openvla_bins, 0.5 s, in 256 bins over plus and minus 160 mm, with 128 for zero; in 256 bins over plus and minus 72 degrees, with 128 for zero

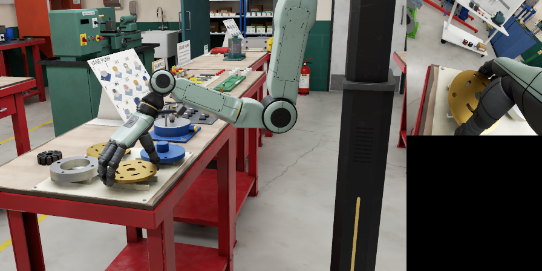R -189 105 1202, 2 95 30, -74 21 -64, 115, tips 20 -16 145, 28 136 142, 5 134 145, -17 130 143. Base. Camera 490, -2 -95 -30

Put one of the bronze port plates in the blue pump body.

131 104 142 128 137 131 255 128 128 128 128 128 128 129 127 128 128 128 128 128 128 128
